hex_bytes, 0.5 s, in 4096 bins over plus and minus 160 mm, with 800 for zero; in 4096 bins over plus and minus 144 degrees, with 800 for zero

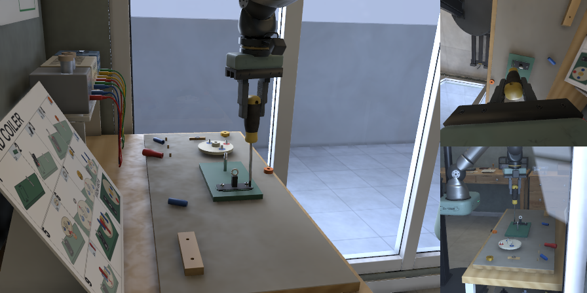R 74 221 880, 0 100 0, -89 0 -46, 32. Base. Camera 429, 1 32 95, 100 -3 0

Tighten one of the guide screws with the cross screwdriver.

8027FF81B8018008D4CB6800800800
